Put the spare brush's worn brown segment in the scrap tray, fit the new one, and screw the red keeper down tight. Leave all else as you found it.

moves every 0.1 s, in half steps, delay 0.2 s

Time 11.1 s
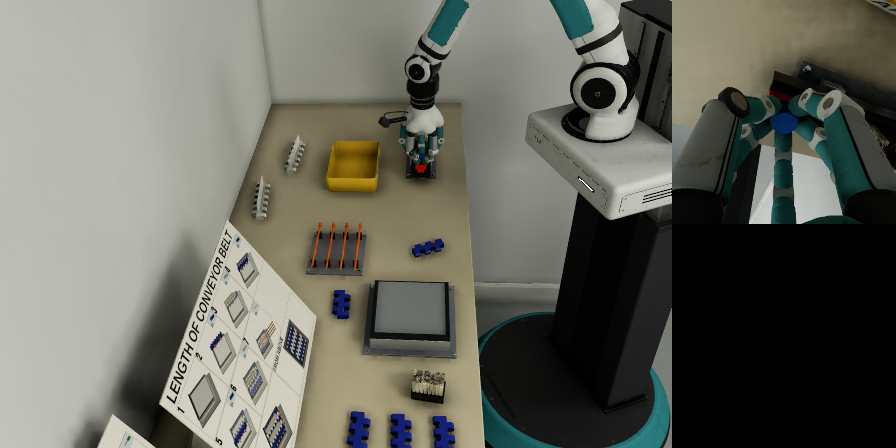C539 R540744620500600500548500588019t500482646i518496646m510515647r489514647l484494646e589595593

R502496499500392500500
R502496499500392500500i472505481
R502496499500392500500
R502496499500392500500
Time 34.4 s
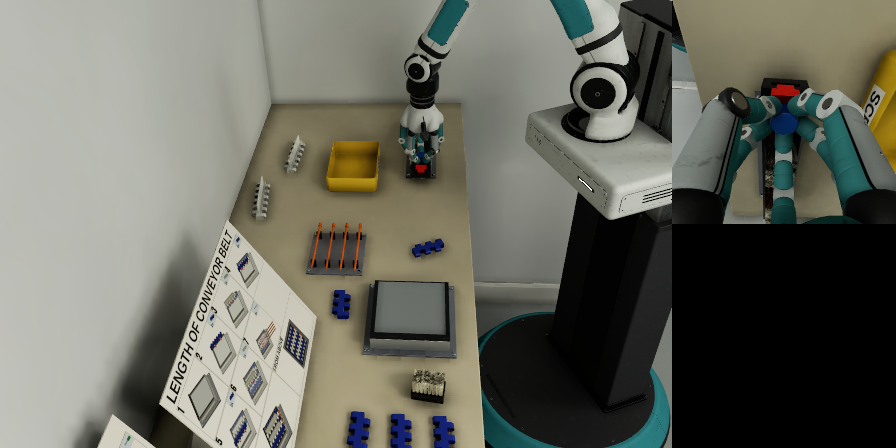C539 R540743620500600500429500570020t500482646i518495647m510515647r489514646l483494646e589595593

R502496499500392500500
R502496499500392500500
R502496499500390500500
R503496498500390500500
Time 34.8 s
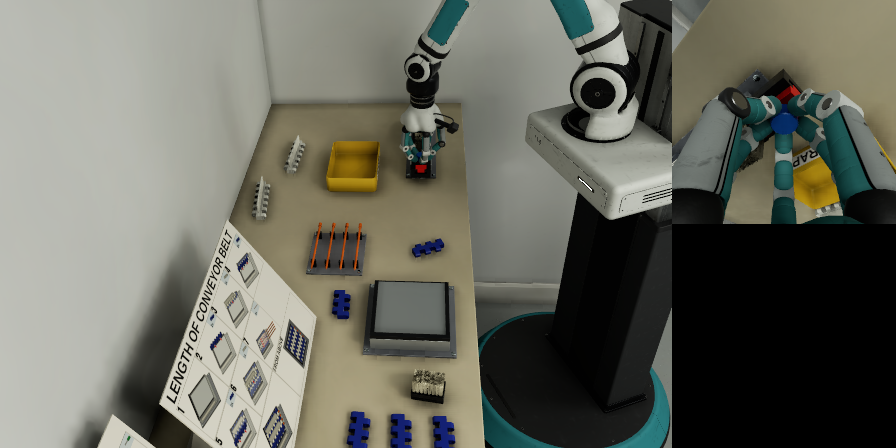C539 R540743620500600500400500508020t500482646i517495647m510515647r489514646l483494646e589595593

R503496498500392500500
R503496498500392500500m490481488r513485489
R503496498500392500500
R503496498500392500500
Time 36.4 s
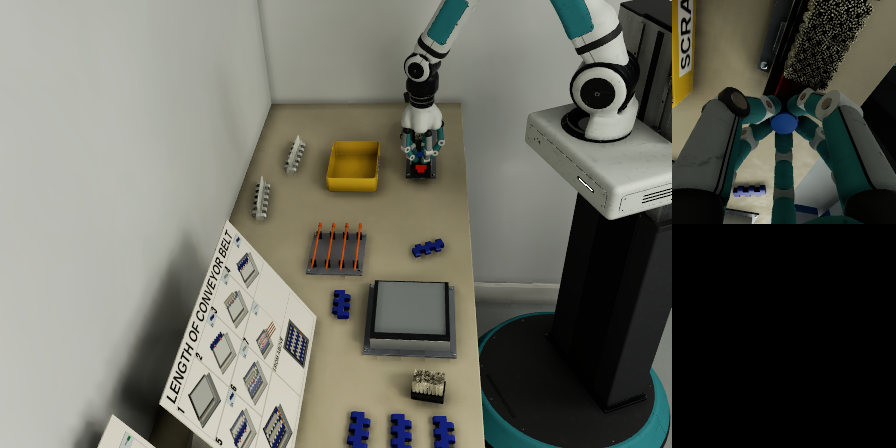C539 R540743620500600500578500437020t500482646i518495647m510515646r489514646l483494646e589595593

Rt500511495i484504491m492486492r510489492l513505493
R503494501500502500500t500504499i494501498m497495498r504496498l505502498
Rt500499500i501500500m500501500r500501500l499500500
R502494499500506500500
R502492499500520500500t500499499m500500499r500500499
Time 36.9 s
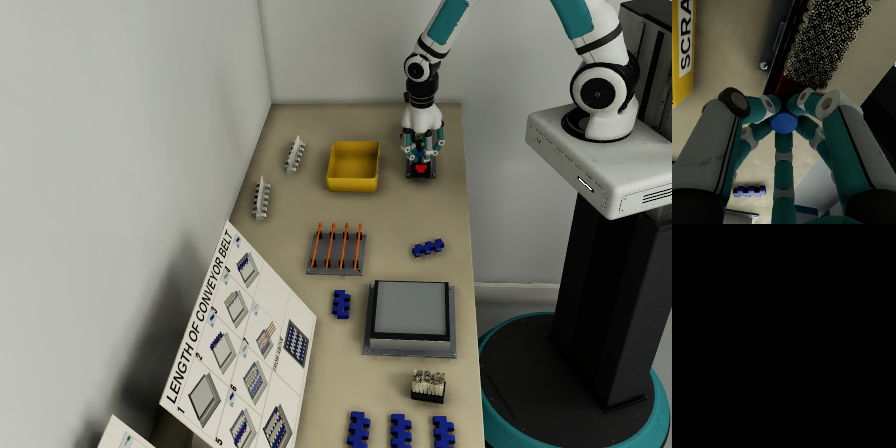C539 R540742620500600500577500437022t500481647i519494648m511516647r489515647l482494647e589595593

R503492501500540500500i500500499m501500499r499500499l500500499
R503492501500568500500t500498499i502499499m502502499r498502499l498499499
R502494499500592500500t500494499i506498499m504505499r496505499l495498499
R502496499500604500500t500495500i505498500m503504500r497505500l494498500
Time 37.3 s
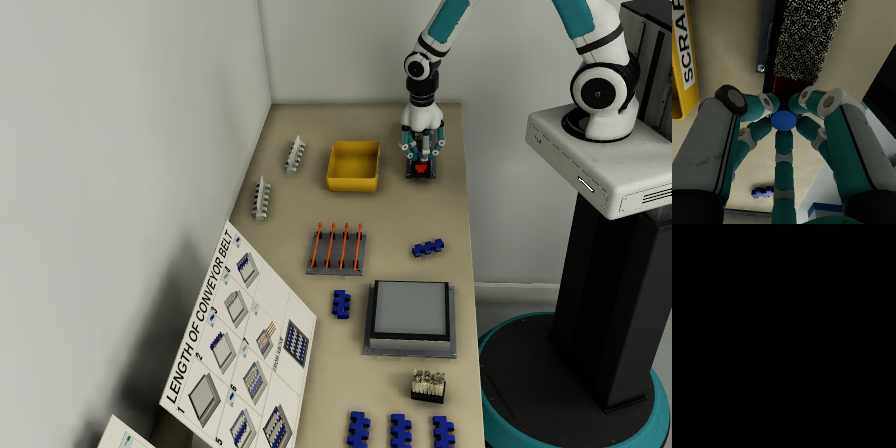C539 R540741620500600500556500417025t500479646i520494647m512516646r488516646l480494646e590594592

R502500499500608500500r498503501l496499501
R503500501500608500500t500500501
R503498501500608500500
R502498499500608500500
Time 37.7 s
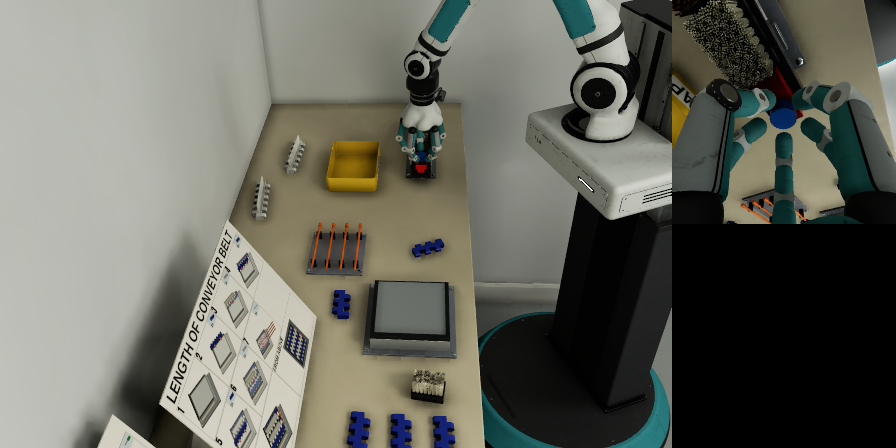C539 R540741620500600500481500402035t500474647i524492647m515520646r485521646l475492647e590594592

R502498499500606500500
R502500499500606500500
R503500501500608500500
R501498502500608500500
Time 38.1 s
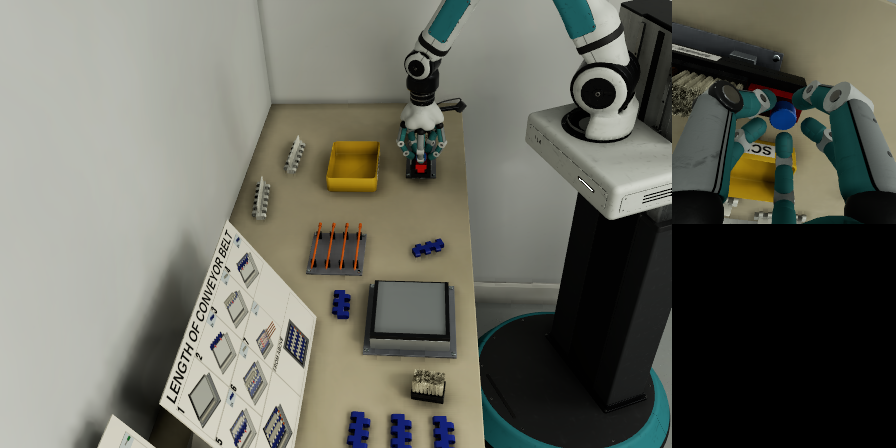C539 R540741620500600500417500444035t500475647i524492647m515520646r485521647l475492647e590594592

R500498500500608500500
R502498499500606500500
R502498499500606500500
R503498501500608500500
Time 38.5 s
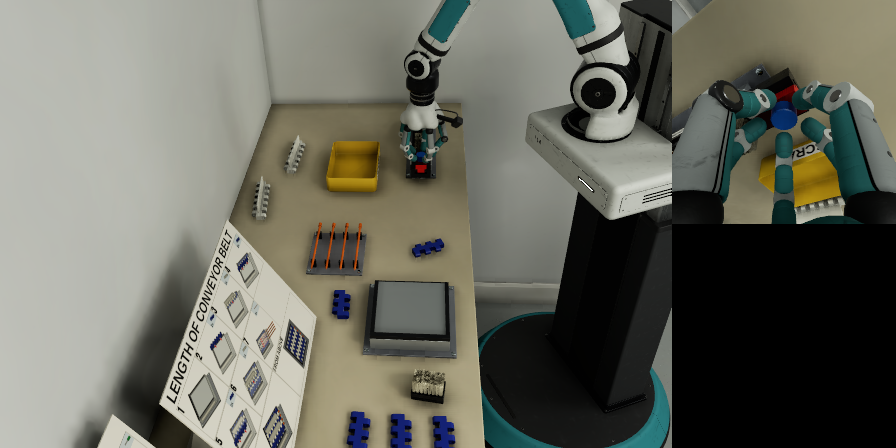C539 R540741620500600500402500520035t500475647i524492647m515520646r485521647l475492647e590594592

R500500500500608500500
R500500500500606500500
R502498499501606502500
R503498501501608502500
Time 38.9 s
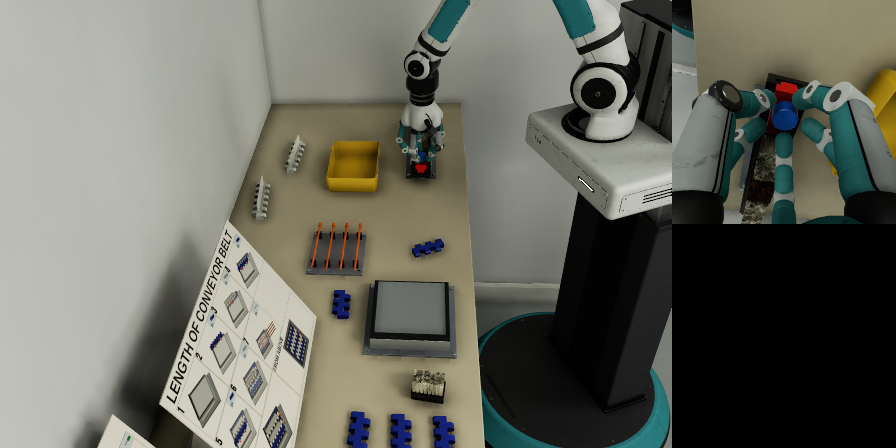C539 R540741620501600500445500584035t500475647i524492647m515520646r485521647l475492647e590594592

R503498501498608501500
R503498501498608501500
R502498499500606500500
R502500499500606500500
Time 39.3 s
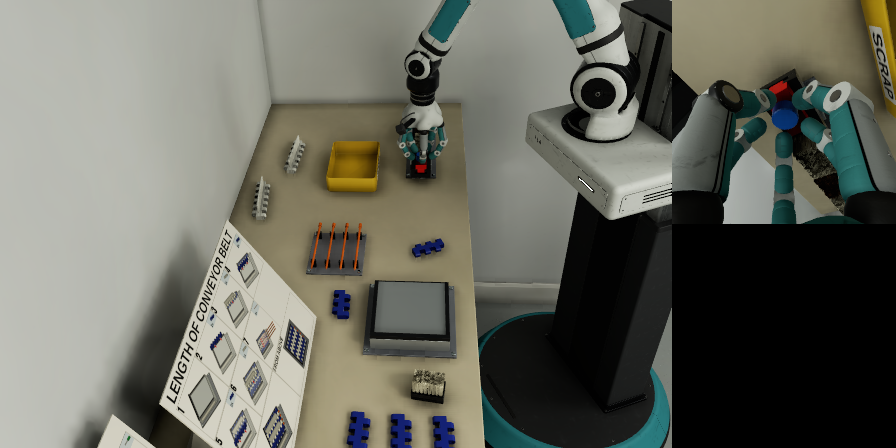C539 R541741620500600500521500598035t500475647i524492647m515520646r485521647l475492647e590594592

R500500500500608500500
R501498502500606500500
R502500499500590500500
R502504499500570500500
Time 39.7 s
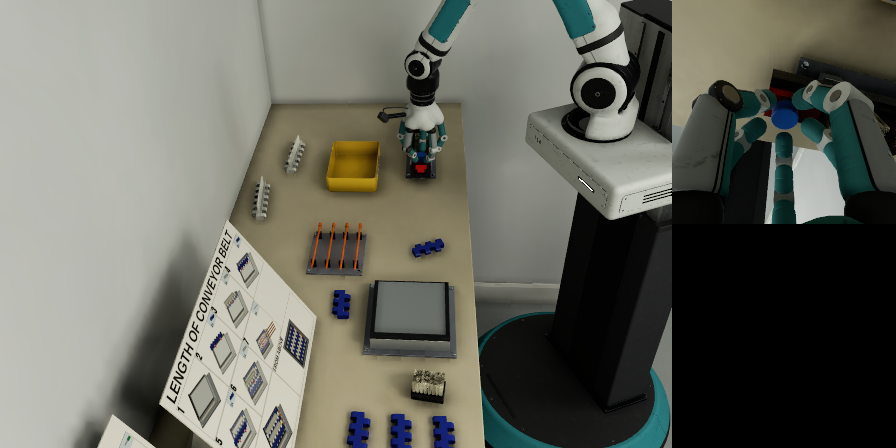C539 R540741620500600500578500562035t500475647i524492647m515520646r485521647l475492647e590594592

R502506499500544500500
R501506502500522500500
R503504501500508500500
hold
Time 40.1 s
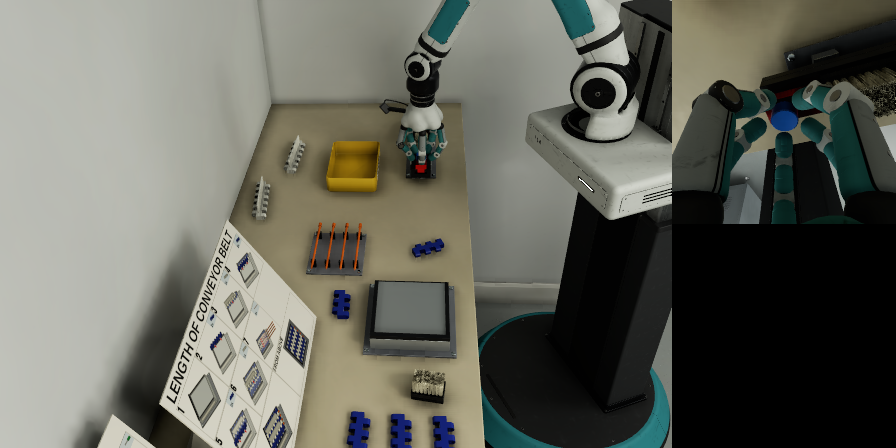C539 R540742620500600500598500521035t500475647i524492647m515520646r485521647l475492647e589595593

hold
R500498500t500502500i498500500r501499500l502500500
R500498500500498500500t500505500i495502500m498497500r503496500l505502500
R500500500500494500500t500508500i492503500m496494500r505494500l508503500
R502500499500482500500t500506500i494502500m494492500r504494500l506502500
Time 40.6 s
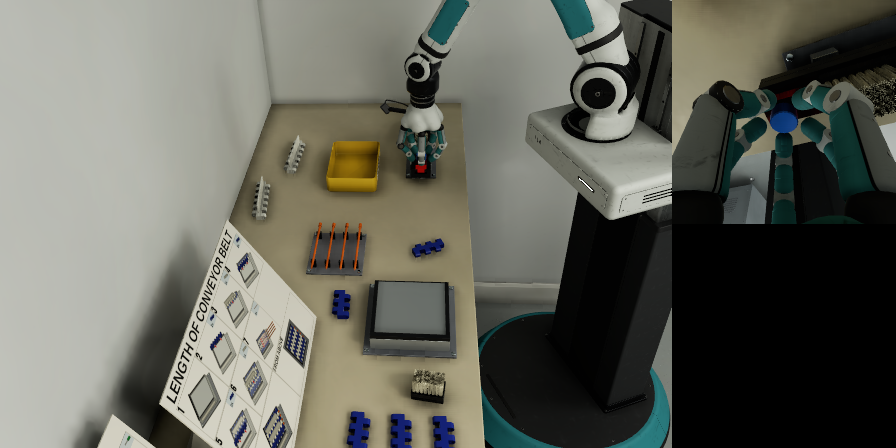C539 R540743620500600500598500521032t500477647i523492647m515520646r486520647l477492647e589595593

R502498499500448500500i494502500m497496500r503495500l506502500
R503498501500412500500t500502499i497500499m499499499r501499499l502501499
R502498499500396500500t500508496i490502495m496494495r505493495l509503495
R502498499500392500500t500513493i483505490m491487491r510487491l516505490
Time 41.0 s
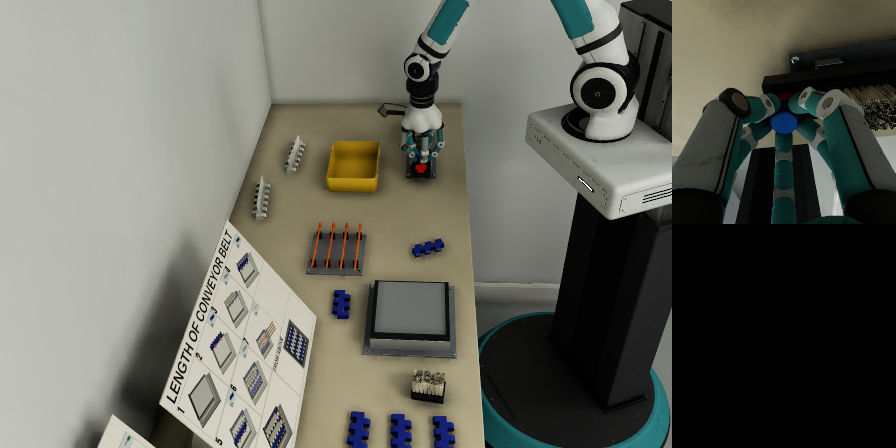C539 R540742620500600500584500554023t500480648i519494648m512516647r488515648l482494648e589595593

R502498499500392500500t500516491i479506487m489483488r513483488l520507487
R503498501500392500500l519506488
R503496501498392501500
R502496499498392501500m489484489
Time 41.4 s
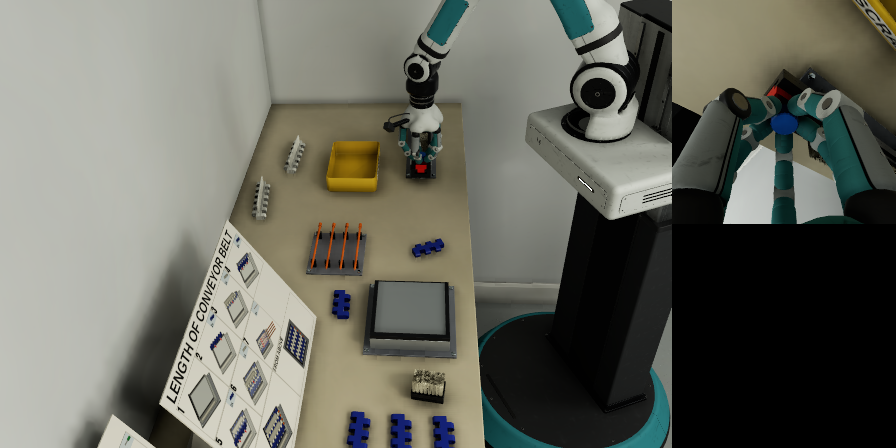C539 R540743620500600500520500598020t500482647i518495647m511515646r489515646l483495646e589595593

R502496499500392500500
R502496499501392502500
R502496499500392500500
R502496499500392500500
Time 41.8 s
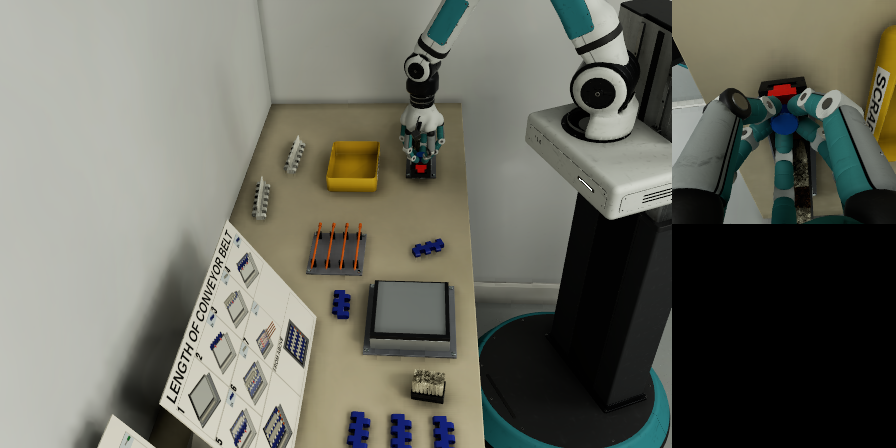C539 R540743620500600500444500583020t500482647i518495647m511515646r489515646l483495646e589595593

R502496499500390500500
R502496499500392500500
R502496499500392500500
R502496499500392500500
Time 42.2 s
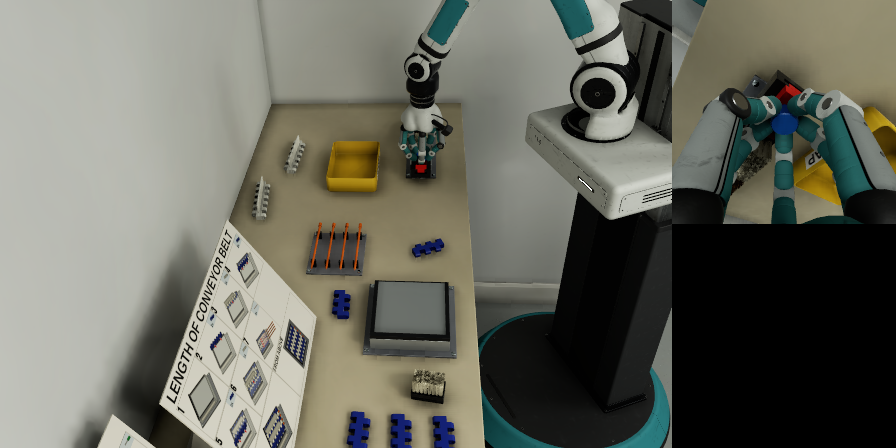C539 R540743620500600500402500518020t500482647i518495647m511515646r489515646l483495646e589595593

R503494498500392500500
R503494498500392500500
R503496498500392500500
R503494498500392500500
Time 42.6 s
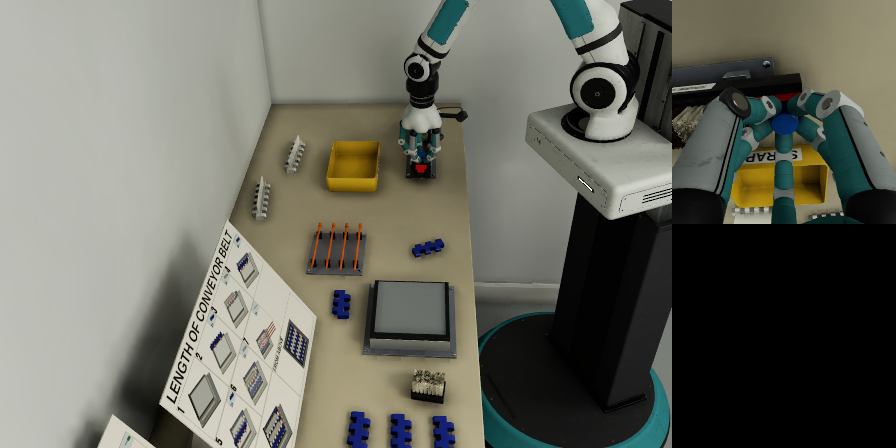C539 R540743620500600500413500451020t500482647i518495647m511515646r489515646l483495646e589595593

R503494498500392500500
R503494498500396500500
R503496498500418500500
R502500499500446500500
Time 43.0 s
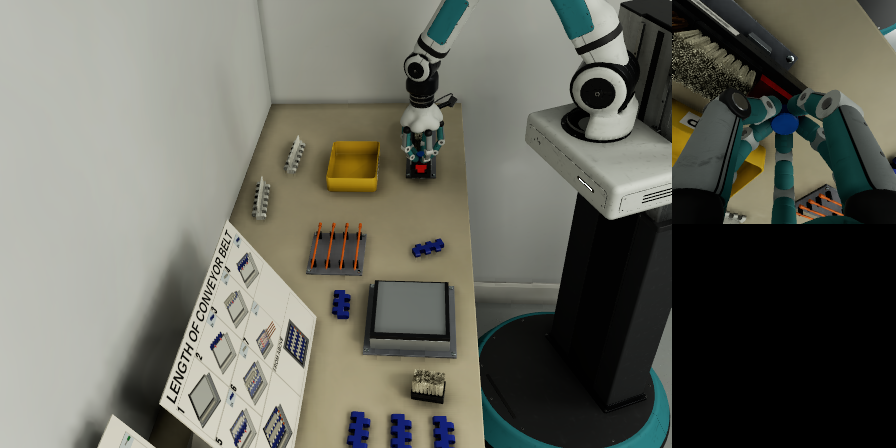C539 R540742620500600500483500402020t500482647i518495647m511515646r489515646l483495646e589594593

R502500499500472500500
Rt500512493i482504489m492486491r511487490l515505491
Rt500511495i486504492m492489494r508489493l514504493
hold
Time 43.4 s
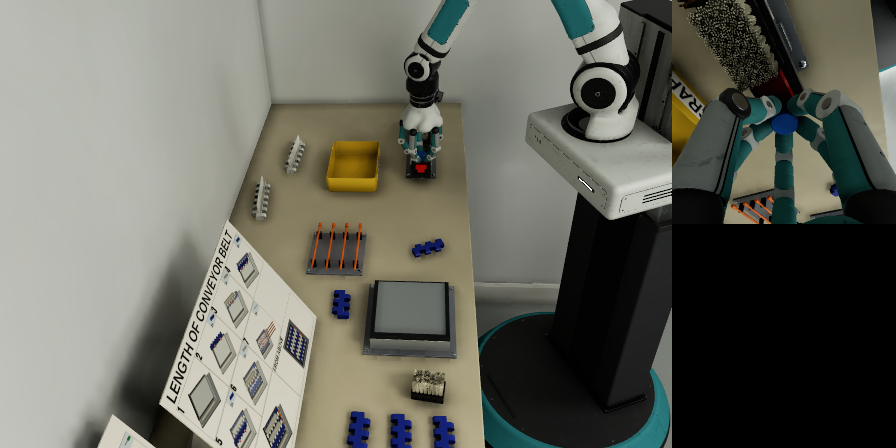C539 R540742620500600500509500400020t500482647i518494647m511515646r490515646l483495646e589594592

Rt500512494i485505491m491489493r508488492l515504492
R503494501t500513493i483506490m490487491r510486491l517505490
R502492499t500515492i481506489m489486490r511485490l519506489
R502492496t500513493i483505490m490487491r510486491l517505490
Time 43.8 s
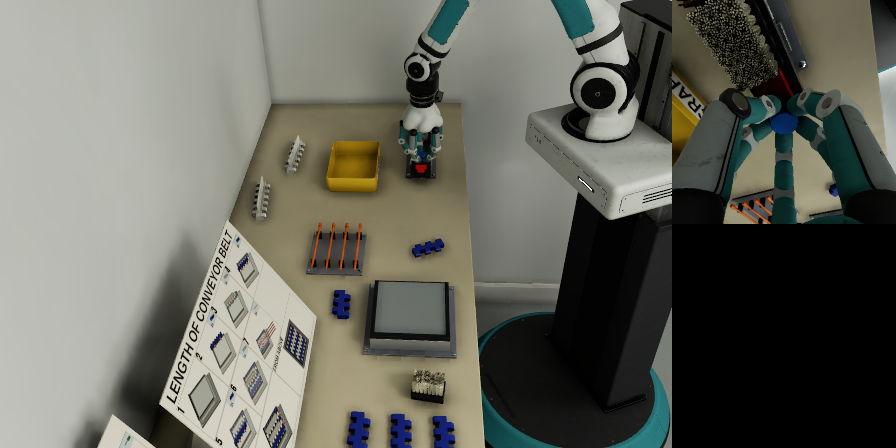C539 R540742620500600500508500400020t500482647i518495647m511515646r489515646l483494647e589594592

R501496494t500511494i486504492m492489493r508489492l514504492
R501500494
R501502494
hold
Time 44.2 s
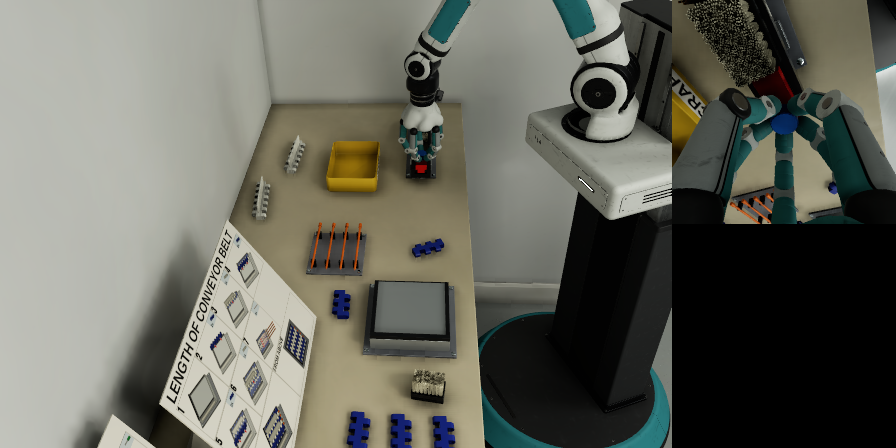C539 R540741619500600500508500400020t500482647i518495647m511515646r489515646l483495646e590594592

hold
R502498499
hold
Rt500508496i489503494m494492495r506491495l511503494
Rt500503498i496501498m498497498r502497498l504501498
Rt500499500i501500500m500501500r500501500l499500500
hold
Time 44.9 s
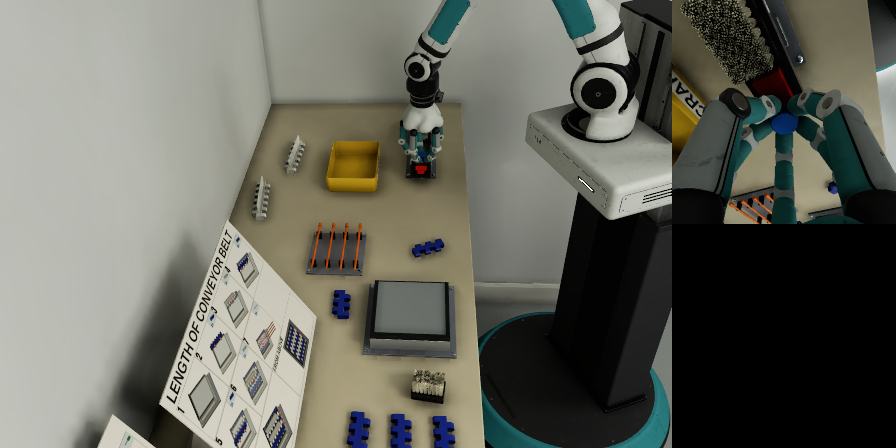C539 R540741619500600500508500400021t500482647i518495647m511515646r489515646l483495647e590594592

R500496500t500499500m500501500r500501500
R502488499i501500500r499500500l499500500
R502476499500504500500t500497500i503499500m502502500r498502500l497499500
R501470502500526500500t500494499i506497499m504505499r496505499l493497499
R502470503500552500500t500492500i508497500m506507500r495507500l492497500
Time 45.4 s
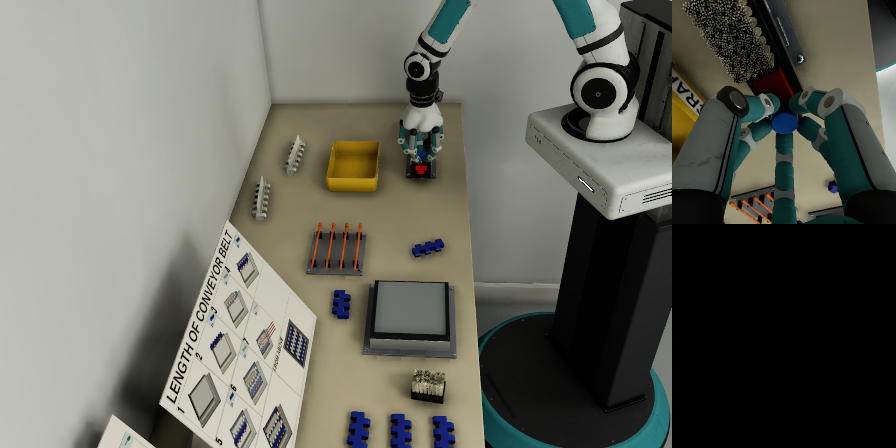C539 R540740619500600500508500400025t500480647i520494647m512517647r488517647l481494647e591593591

R502480503500576500500i506498500m504505500r496505500
R501490504500592500500
R501496504500600500500i501499500r499501500
R502496506500604500500
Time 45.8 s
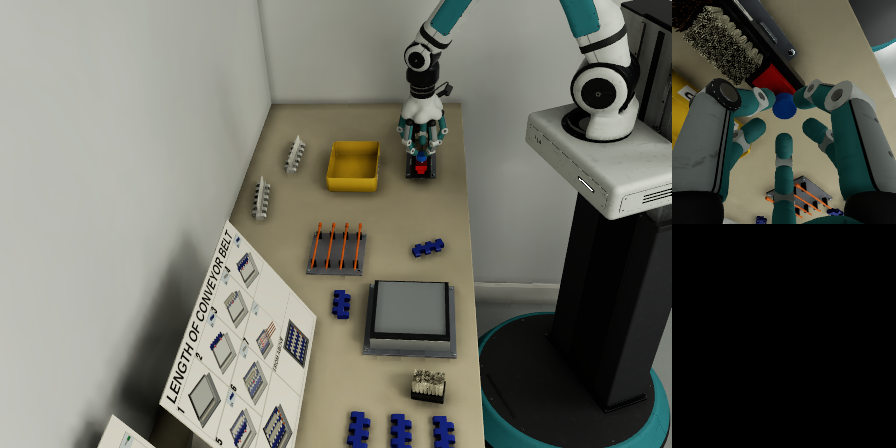C539 R540735619500600500466500406040t500472647i527492647m517523646r484523647l473491647e594591589

R502496506500604500500
R501496504500602500500
R501496504500594500500
R501496504500582500500
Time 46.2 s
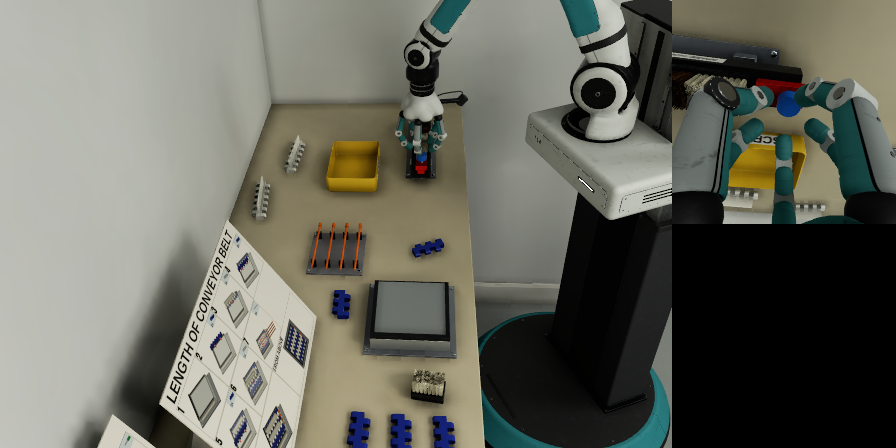C539 R540734620500600500410500456041t500471647i527491647m517523646r483523647l473491647e594591590

R501496504501558502500
R501496502501536502500
R503498501500518500500
hold
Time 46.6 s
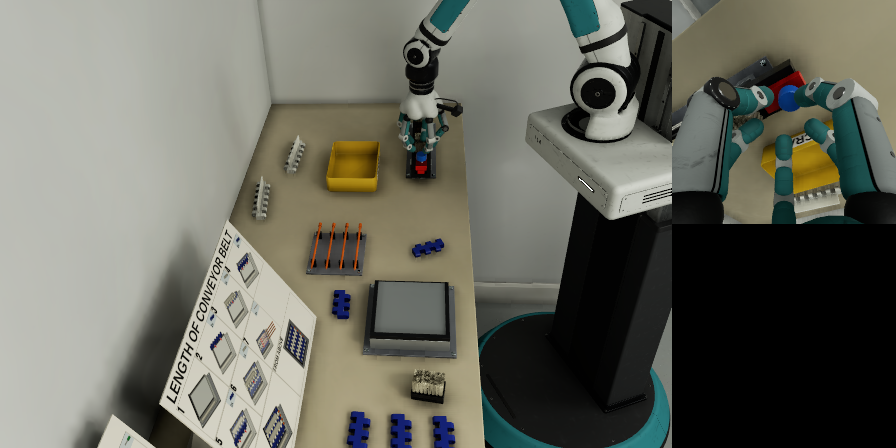C539 R540734621500600500400500506041t500471647i527491647m517523646r483523647l473491647e595591590

hold
R500498500
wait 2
Rt500497500i505499501m502503501r498503501l495498501
Rt500482505i523493505m510514505r490514505l477492505
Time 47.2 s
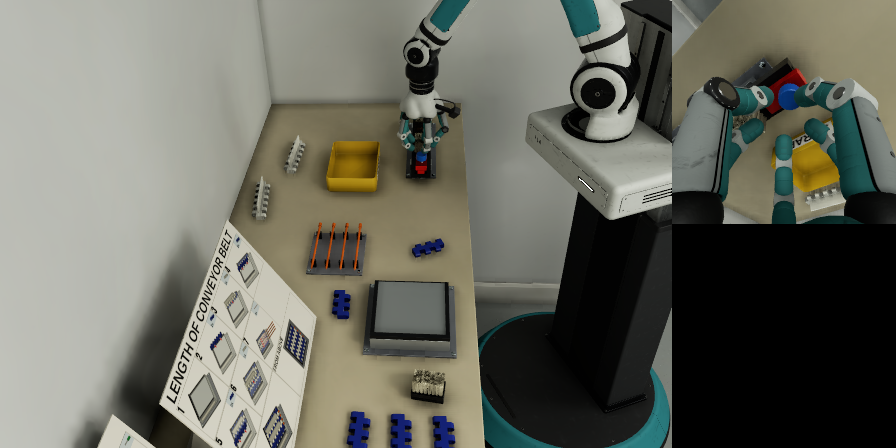C539 R540734621500600500401500511041t500471647i527491647m517523646r483523647l473491647e595591590

Rt500462505i547485503m523532505r477532505l453485503
Rt500452500i566478491m530541500r470542500l434479491
Rt500459495i557482484m527537495r473537495l444482484
Rt500473494l465489484
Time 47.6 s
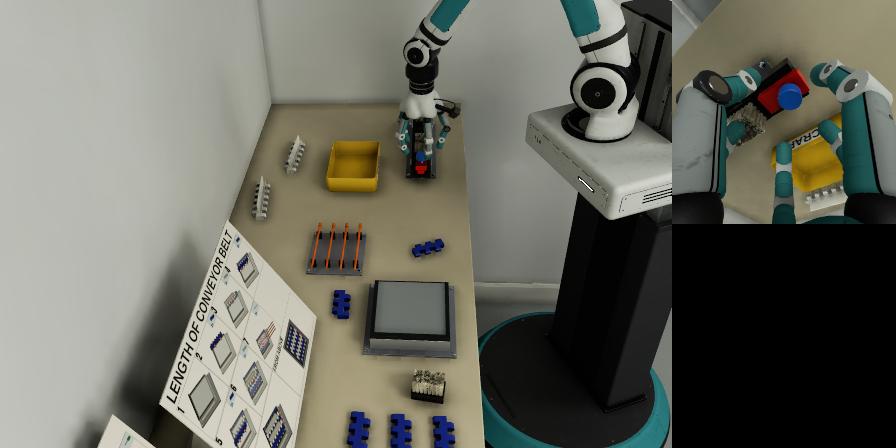C539 R540734621500600500401500511109t500437652i570477652m536550652r463550652l431477652e595591590

Rt500487497i516495490l485495491
Ri512496491l489496492
Ri510496492l492497493
Rt500505500m499499500r501499500l492497494
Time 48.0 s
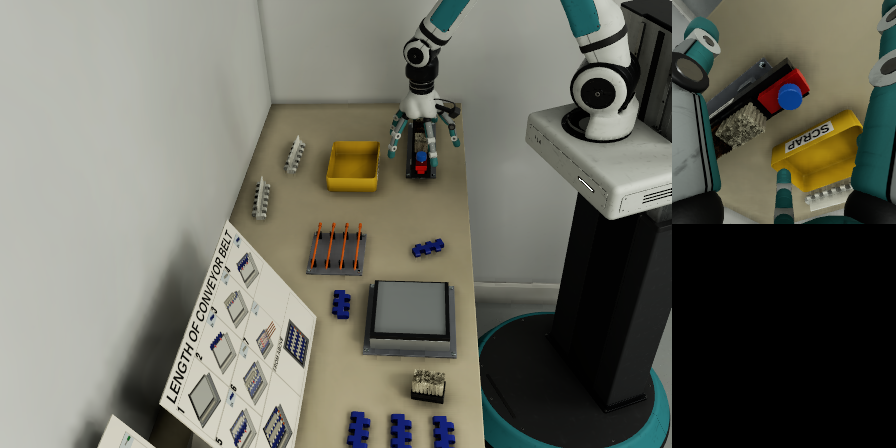C539 R540734621500600500401500511158t500410647i604466636m553572647r447572647l396466636e595591590

Rt500511500i503499497m497496500r503496500
Rt500512500m495493500r505493500
Rt500510500m494492500r506492500
Rt500507500m494491500r506492500
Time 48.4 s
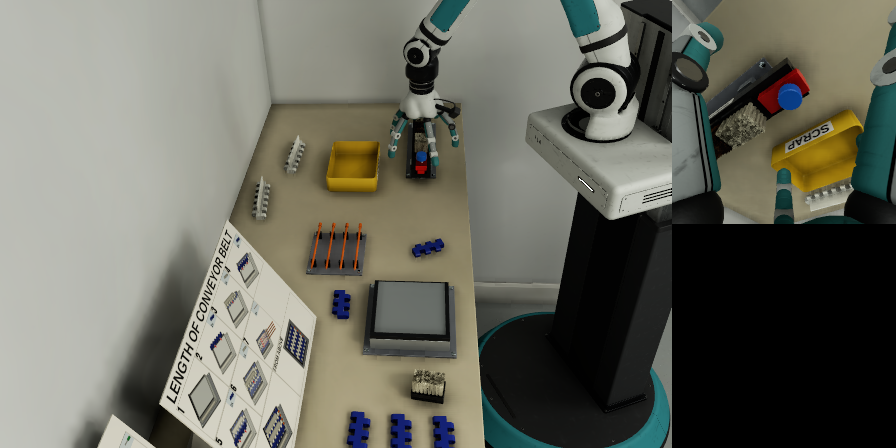C539 R540734621500600500401500511150t500420647i611464631m550568647r450568647l388463629e595591590

Rt500505500m493491500r506492500
Rt500504500m493491500r506491500
Rt500504500m493491500r507491500
Rt500505500m493491500r507491500
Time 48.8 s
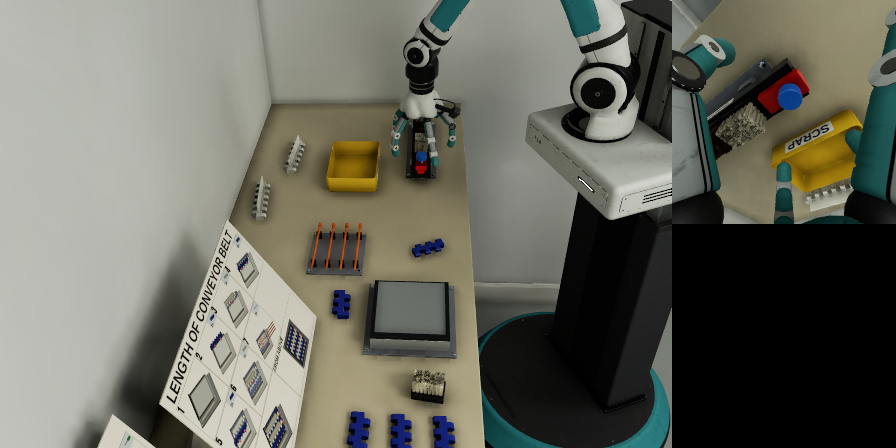C539 R540734621500600500401500511128t500428647i611464631m542558647r458558647l387463629e595591590

Rt500507500m493491500r507491500
Rt500507500m493490500r507491500
Rt500508500m493490500r507491500
Rt500508500m493490500r507490500
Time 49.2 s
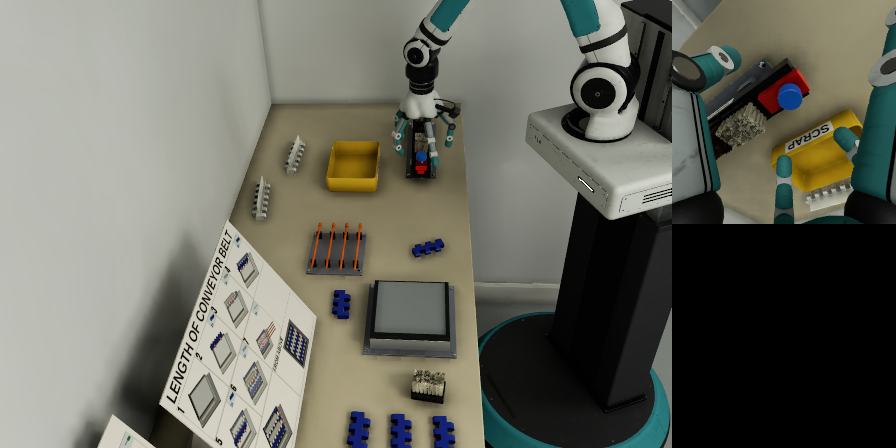C539 R540734621500600500401500511105t500435647i611464631m534547647r466548647l387463629e595591590

Rt500508500m493490500r507490500
Rt500508500m493490500r507490500
Rt500509500m493490500r507490500
Rt500510500m494491500r507490500
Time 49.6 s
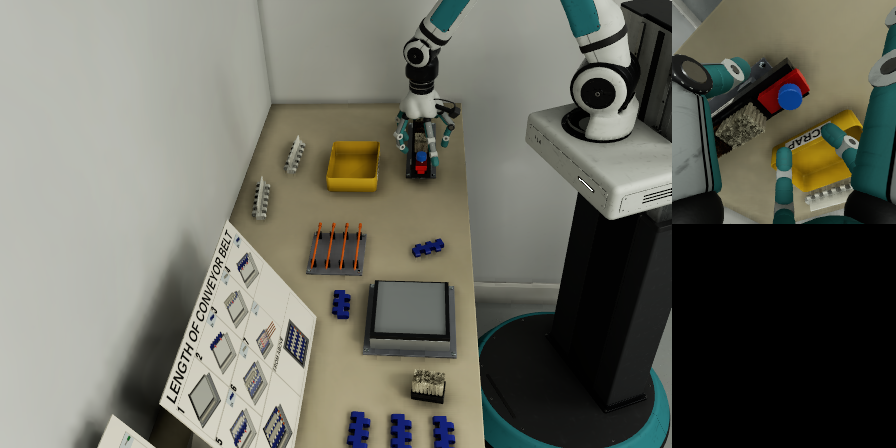C539 R540734621500600500401500511080t500445647i611464631m526535647r474536647l387463629e595591590

Rt500511500m497496500r503495500
Rt500511500m498497500r503496500
Rt500511500
Rt500507500
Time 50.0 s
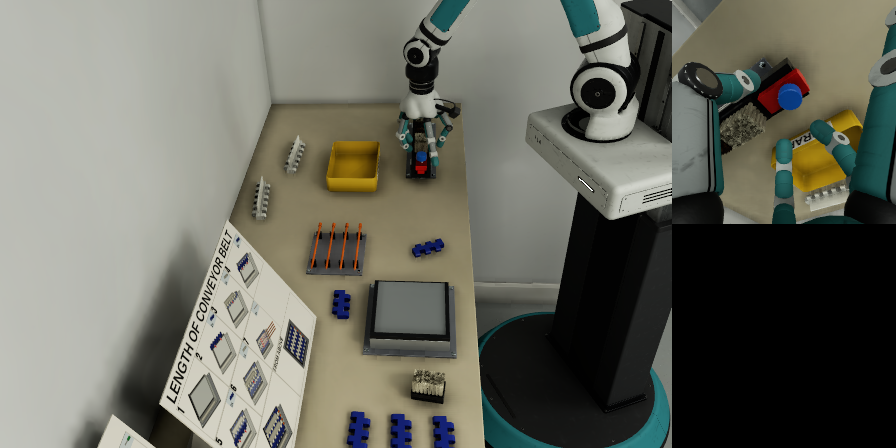C539 R540734621500600500401500511059t500458647i611464631m520528647r479528647l387463629e595591590

hold
Rt500505498i502499498m497497498r502497498l501501501
R502504499t500503500i503499497m500499500r500500499l499500500
R500512500t500502500
R500516500m501501501r499501501
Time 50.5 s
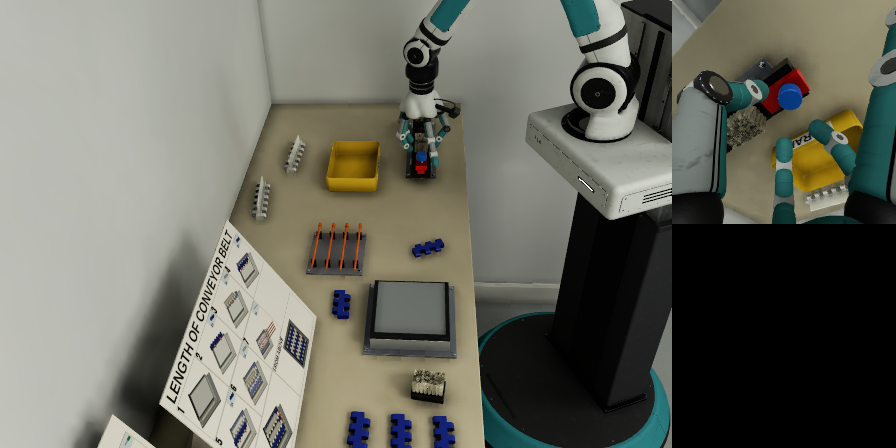C539 R540734621500600500401500511049t500466646i611464631m519526646r481526646l388464629e595591590

R500518500
R502516499
R503516501
R503518501
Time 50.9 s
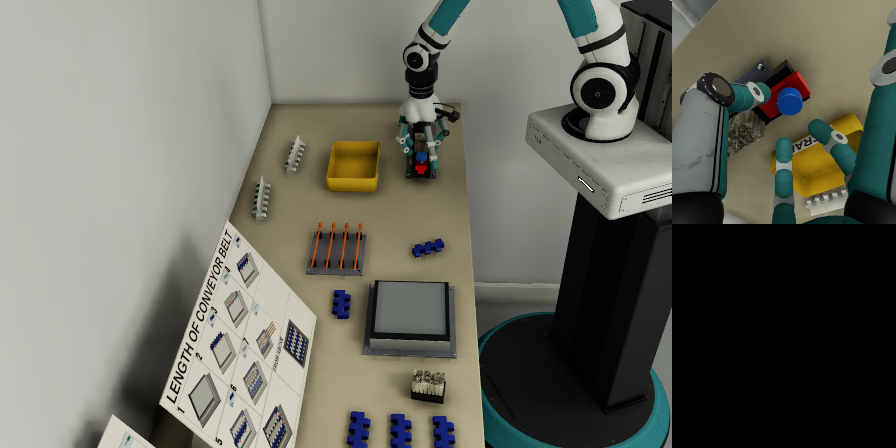C539 R540738621500600500401500511050t500467647i611464631m520526647r481527647l387463629e592593591

R500518500
R500516500
R502516499
R503518501
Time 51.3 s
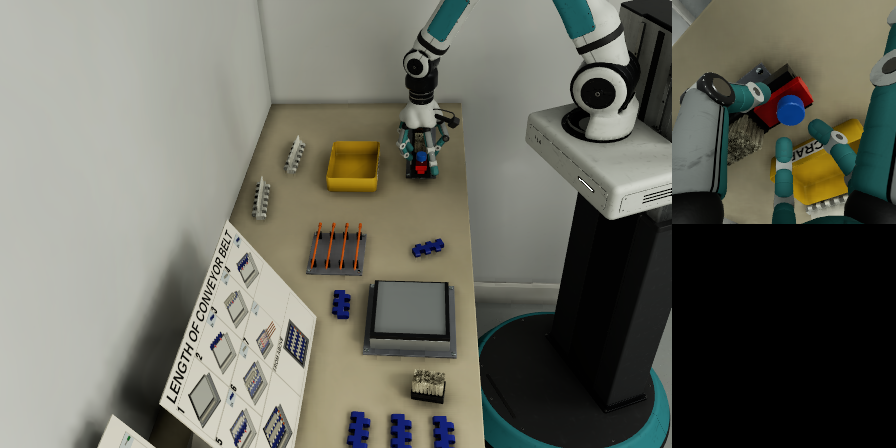C539 R540741621500600500401500511050t500467647i611464631m519526647r481527647l387463629e589595593

R500518500
R500516500
R502512499498500501500
R503508501
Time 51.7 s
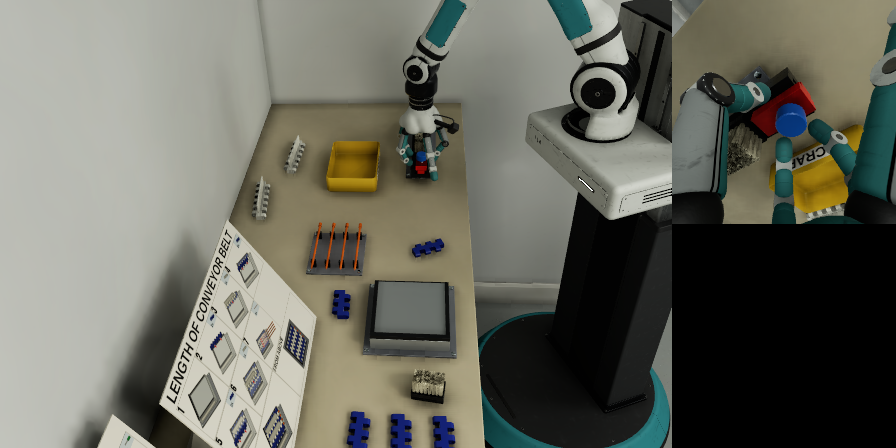C539 R540745621500600500401500511050t500467647i611464631m519526647r481527647l387463629e586597594

hold
hold
R502498499
Rt500502500i502499498m499499500r501499500
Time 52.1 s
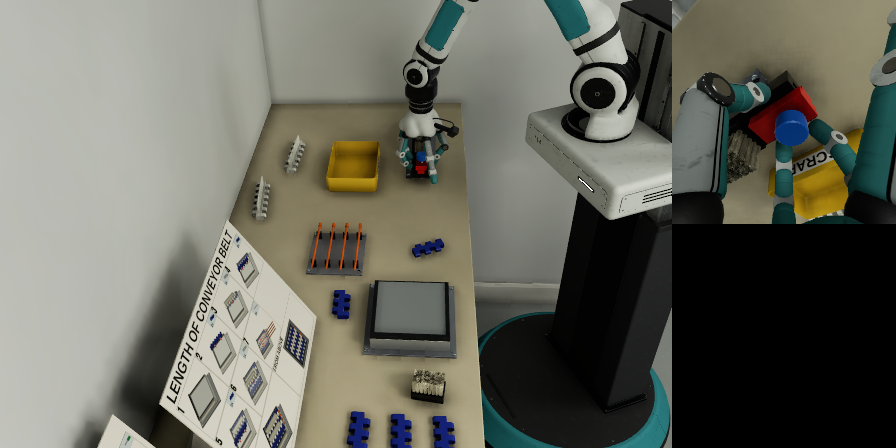C539 R540747621500600499401500511050t500467647i611464631m519526647r481527647l387463629e586597595

Rt500505500m497496500r503496500
Rt500509500m495493500r505493500
Rt500511500m500499500r500499500
Rt500511500r499500499
Rt500504498m497495498r503494498l501500501
Rt500505496i498501502m495493497r505492497l504501503
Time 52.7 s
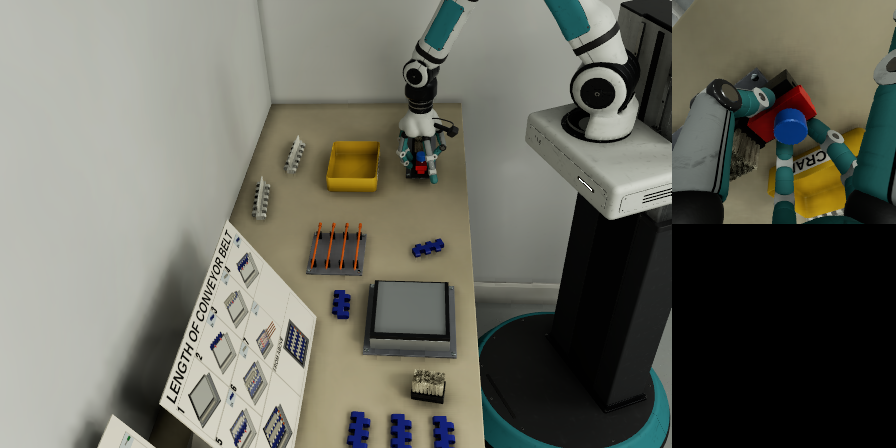C539 R540747621500600499401500511042t500474648i613463629m517525648r483525648l387463629e586597595

Rt500504496i497501503m494492497r506491497l505502504
R500494500t500505498i496502504m495494498r505494498l506502505
R500482500t500506498i496502504l505502504
R502470499t500507497i496501504m497495499r503495499
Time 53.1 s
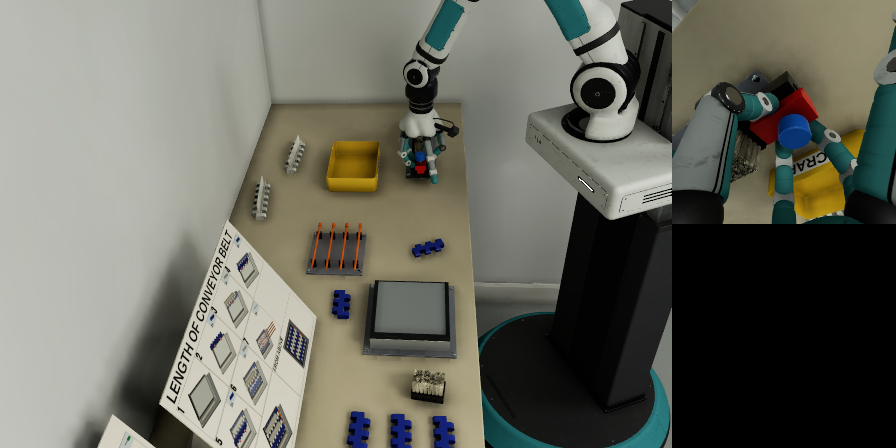C539 R540747621500600499401500511030t500478645i611464631m514519645r486519645l391465632e586597595

R502454499t500508496i496501503m498495498r502494498l505502504
R501438497t500509495m497493497r503493497l505501504
R487436480t500510495i497501503m497492496r503492496l505501504
R470448455t500511495i495502504r504491496l506502504
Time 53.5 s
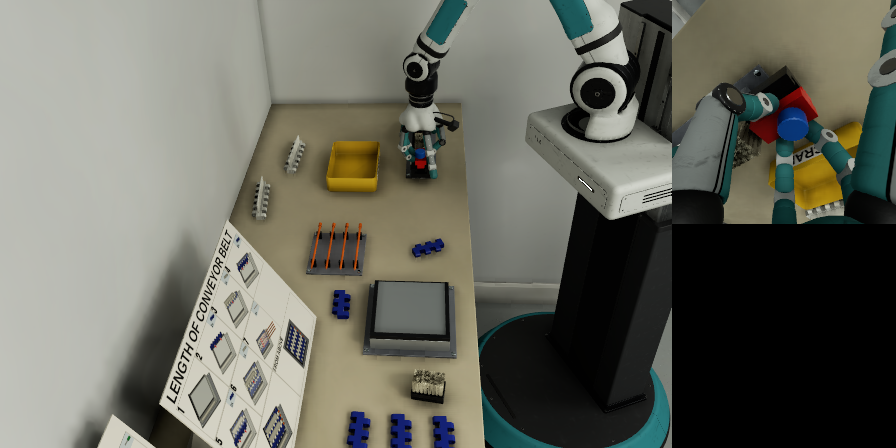C539 R540740621500600500401500511028t500479646i606466635m513519646r487519646l396466636e592593591

R451470430i494502504m496491496
R438488414t500512494i496501503m496491496r504490496l504502502
R433498407t500514493i497501502m496490496r504490495l505501503
R434500409t500515492i496501502m496489495r504489494l505501503
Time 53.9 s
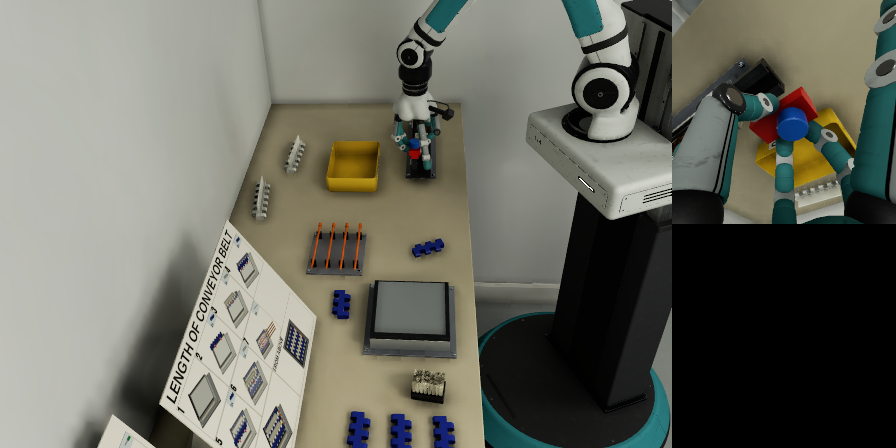C539 R532731610500600500401500511027t500479646i600467639m512518645r488518646l402468641e592591584

R439514413i497501502r505488494l505501503
R446530423i497501502
R462556446i496501502m496489494r504489494l503501501
R479578473i497501501
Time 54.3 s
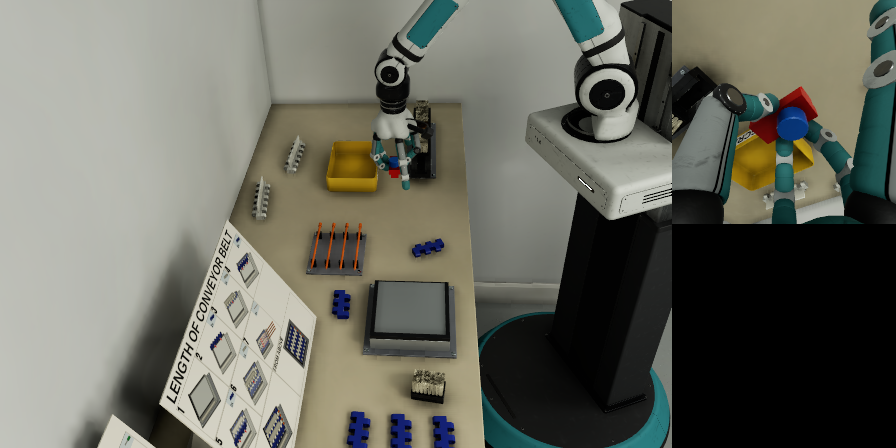C539 R519733591500600500401500511027t500479646i597468641m512518646r488518646l407470644e584595578

R494582492
R503572501t500516491i497501501m497489495r503488495l501501501
R504552502i495502502
R501536502
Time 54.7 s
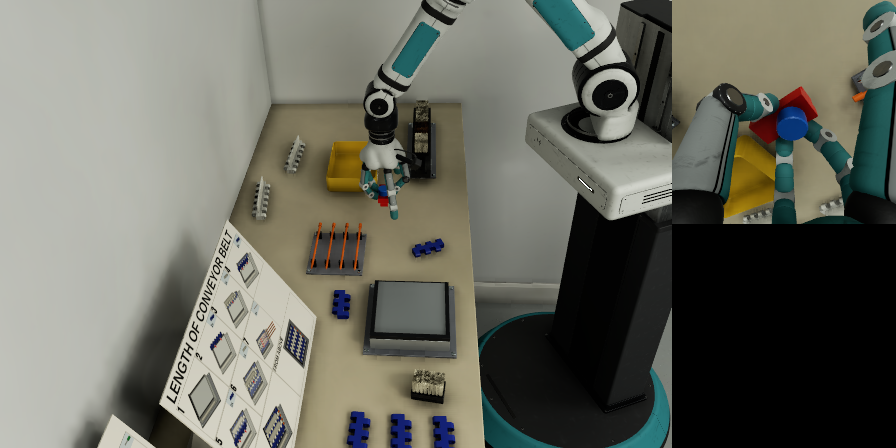C539 R514748585500600500401500511027t500479646i594470643m512517645r488518645l410470644e572603578

R500524500
R503518501
R503510501
Rm498488495r503488494
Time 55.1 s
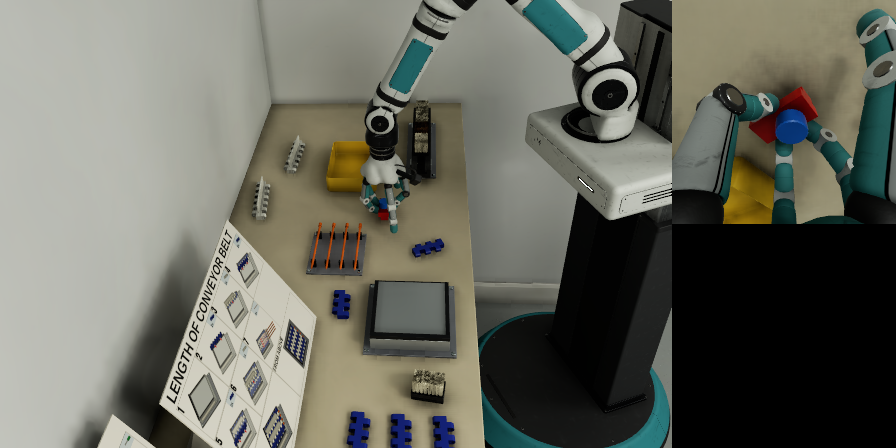C539 R514756585500600499401500511027t500479646i589471645m512518645r487518646l411471645e567607578

hold
hold
Rt500514493m497490496r503490496
Rt500506497m499495498r501495498
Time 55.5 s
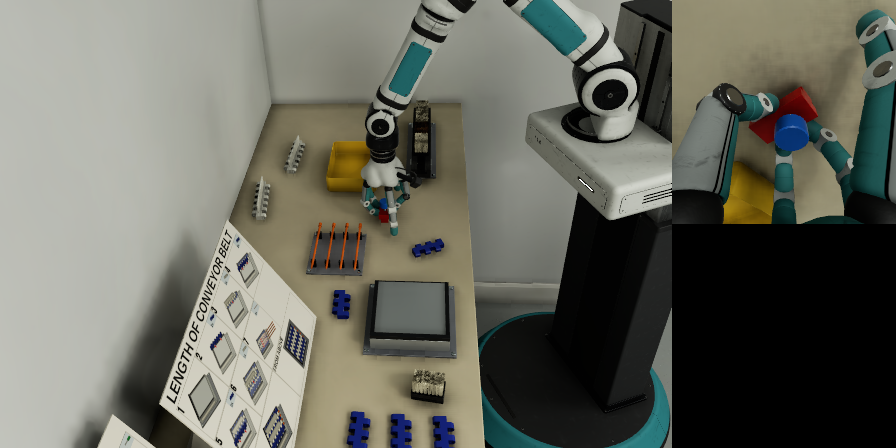C539 R514757585500600499401500511027t500479646i589471645m513517645r488517645l411471645e567608578

Rt500499500m500501500r499500500
hold
Rm501501500r499501500
R503498501500498500500t500500499
